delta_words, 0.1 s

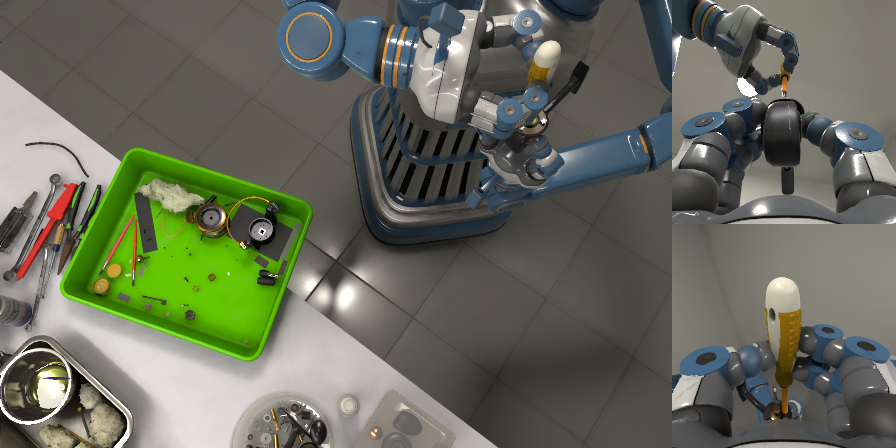R 189 434 286, 96 -11 -26, -23 21 -95, 12, tips 0 -18 107, 15 18 110, -15 16 109. L 229 583 306, -20 -98 -8, 64 -7 -76, 23, tips 0 23 115, 15 -22 117, -15 -22 117. Camera 901, 0 95 31, 100 0 0

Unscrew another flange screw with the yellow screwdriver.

R down 1 near 1 tipaway 1 cw 4 close 12t500507495i500492495m499494497 L left 3 up 1 away 3 tipnear 5 ccw 26 tipright 2 close 15t500484491i492513493m509513493
